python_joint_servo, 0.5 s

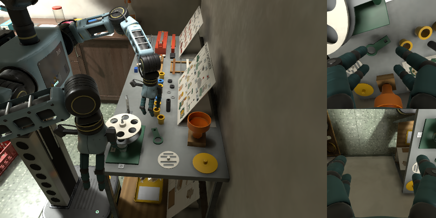R joints -15 106 30 106 -71 99 114, 404 -401 1147, 0 0 -100, 0 100 0, 112, tips 19 -66 131, 19 66 131, -19 66 131, -19 -66 131. L joints 108 9 -113 79 -68 74 137, 490 -5 1011, -1 -1 -100, 29 96 -1, 45, tips 19 31 131, 19 -31 131, -19 -31 131, -19 31 131. Torso joints 741. Base. Camera 588 -749 1631, -5 77 -64, 100 6 0
right.servo_j([-0.257, 1.853, 0.528, 1.850, -1.234, 1.733, 1.990])
right.gripper.move(0.112)
right.move_thumb(0.019, -0.066, 0.131)
right.move_index(0.019, 0.066, 0.131)
right.move_middle(-0.019, 0.066, 0.131)
right.move_ring(-0.019, -0.066, 0.131)
left.servo_j([1.879, 0.154, -1.968, 1.383, -1.185, 1.299, 2.393])
left.gripper.move(0.045)
left.move_thumb(0.019, 0.031, 0.131)
left.move_index(0.019, -0.031, 0.131)
left.move_middle(-0.019, -0.031, 0.131)
left.move_ring(-0.019, 0.031, 0.131)
torso.move(0.741)
base.move(0.000, 0.000, 0.000)

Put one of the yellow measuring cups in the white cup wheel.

right.servo_j([-0.255, 1.850, 0.527, 1.850, -1.236, 1.735, 1.989])
left.servo_j([1.744, 0.218, -2.040, 1.206, -1.243, 1.239, 2.201])
left.gripper.move(0.046)
